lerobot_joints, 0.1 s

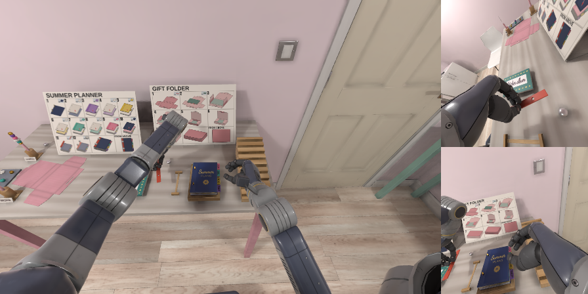R joints -36 -7 17 122 -7 -47 65, 481 -64 178, 49 62 -61, 85 -48 20, 13, tips 15 33 124, 24 61 126, 6 61 125, -10 40 66, -21 39 60. L joints 2 66 -50 32 14 -109 123, 609 221 80, 0 0 -100, 27 -96 0, 1, tips 15 -37 123, 23 -51 125, 7 -55 125, -10 -41 58, -22 -41 53. Torso joints 601. Base. Camera 115 -6 665, 71 -6 -70, -8 -100 0
{"right_j1.pos": -36.2, "right_j2.pos": -7.0, "right_j3.pos": 16.9, "right_j4.pos": 122.0, "right_j5.pos": -7.4, "right_j6.pos": -47.4, "right_j7.pos": 64.8, "right_grip.pos": 14, "right_thumb_x.pos": 14.6, "right_thumb_y.pos": 32.8, "right_thumb_z.pos": 124.2, "right_index_x.pos": 23.9, "right_index_y.pos": 61.1, "right_index_z.pos": 125.8, "right_middle_x.pos": 6.4, "right_middle_y.pos": 60.7, "right_middle_z.pos": 125.2, "right_ring_x.pos": -10.0, "right_ring_y.pos": 40.0, "right_ring_z.pos": 65.9, "right_little_x.pos": -21.0, "right_little_y.pos": 38.6, "right_little_z.pos": 59.7, "left_j1.pos": 1.8, "left_j2.pos": 65.8, "left_j3.pos": -50.1, "left_j4.pos": 31.8, "left_j5.pos": 14.0, "left_j6.pos": -109.3, "left_j7.pos": 123.0, "left_grip.pos": 1, "left_thumb_x.pos": 15.0, "left_thumb_y.pos": -37.4, "left_thumb_z.pos": 123.3, "left_index_x.pos": 23.1, "left_index_y.pos": -51.1, "left_index_z.pos": 124.6, "left_middle_x.pos": 6.7, "left_middle_y.pos": -55.0, "left_middle_z.pos": 125.1, "left_ring_x.pos": -10.0, "left_ring_y.pos": -41.3, "left_ring_z.pos": 58.2, "left_little_x.pos": -21.6, "left_little_y.pos": -40.7, "left_little_z.pos": 52.6, "t1.pos": 600.7, "forward.pos": 0.0, "left.pos": 0.0, "turn_left.pos": 0.0}

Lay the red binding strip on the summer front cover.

{"right_j1.pos": -36.2, "right_j2.pos": -7.1, "right_j3.pos": 17.0, "right_j4.pos": 122.0, "right_j5.pos": -7.4, "right_j6.pos": -47.4, "right_j7.pos": 64.8, "right_grip.pos": 14, "right_thumb_x.pos": 14.6, "right_thumb_y.pos": 32.0, "right_thumb_z.pos": 124.5, "right_index_x.pos": 23.9, "right_index_y.pos": 61.1, "right_index_z.pos": 125.8, "right_middle_x.pos": 6.3, "right_middle_y.pos": 60.6, "right_middle_z.pos": 125.5, "right_ring_x.pos": -10.2, "right_ring_y.pos": 39.9, "right_ring_z.pos": 65.1, "right_little_x.pos": -20.6, "right_little_y.pos": 38.6, "right_little_z.pos": 59.7, "left_j1.pos": 0.6, "left_j2.pos": 64.8, "left_j3.pos": -50.4, "left_j4.pos": 38.5, "left_j5.pos": 13.5, "left_j6.pos": -113.5, "left_j7.pos": 122.4, "left_grip.pos": 0, "left_thumb_x.pos": 16.1, "left_thumb_y.pos": -41.1, "left_thumb_z.pos": 122.0, "left_index_x.pos": 22.9, "left_index_y.pos": -50.4, "left_index_z.pos": 124.4, "left_middle_x.pos": 6.4, "left_middle_y.pos": -53.1, "left_middle_z.pos": 123.9, "left_ring_x.pos": -10.6, "left_ring_y.pos": -41.7, "left_ring_z.pos": 57.8, "left_little_x.pos": -21.2, "left_little_y.pos": -40.3, "left_little_z.pos": 52.8, "t1.pos": 600.7, "forward.pos": 0.0, "left.pos": 0.0, "turn_left.pos": 0.0}
